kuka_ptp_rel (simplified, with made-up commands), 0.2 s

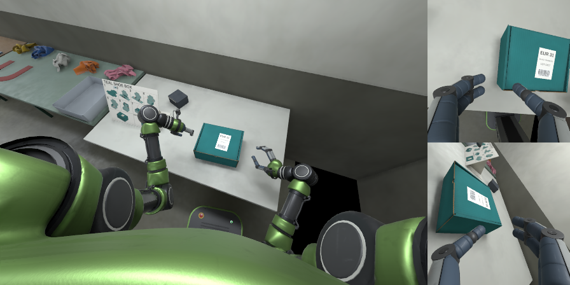R joints 21 -16 121 46 -103 -34, 460 -153 993, 71 66 -24, 52 -26 82, 46, tips 0 -32 145, 12 31 147, -12 31 147. L joints 20 6 118 60 -115 92, 501 243 1014, 29 -18 -94, -7 -98 17, 46, tips 0 32 145, 12 -31 147, -12 -31 146. Torso joints 679. Base. Camera 98 13 1668, 49 9 -86, 18 -98 0

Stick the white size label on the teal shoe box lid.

END
